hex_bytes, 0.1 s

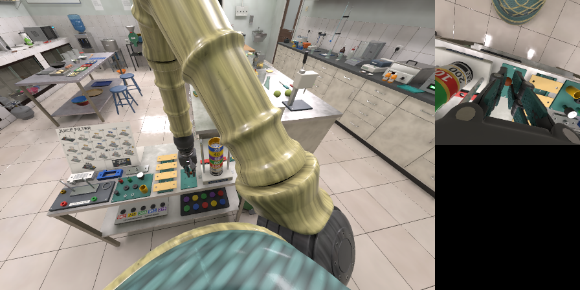R -141 636 456, 0 100 0, -98 0 -19, 14. Base. Head -41 44. Camera 803, 0 69 72, 100 0 0

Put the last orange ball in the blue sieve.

85475D70E800800800FFB800800800800800
